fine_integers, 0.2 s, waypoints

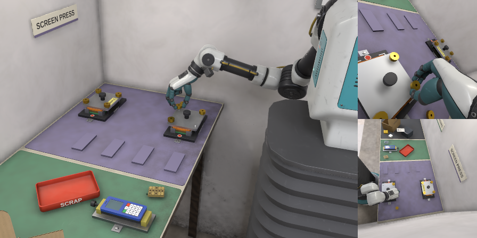R 474 -376 61, 0 0 -100, 92 39 0, 18, tips 15 30 124, 23 62 125, 6 63 125, -10 43 56, -22 42 51. Base. Camera 197 781 687, 20 -84 -50, -97 -25 4
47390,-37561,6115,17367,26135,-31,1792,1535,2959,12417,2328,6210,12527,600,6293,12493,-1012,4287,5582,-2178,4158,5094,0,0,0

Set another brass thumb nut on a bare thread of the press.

47388,-37549,6076,17363,26134,-34,305,1632,4046,12123,2230,5623,12346,589,5887,12414,-1061,4243,5603,-2109,4073,5169,5,-6,2
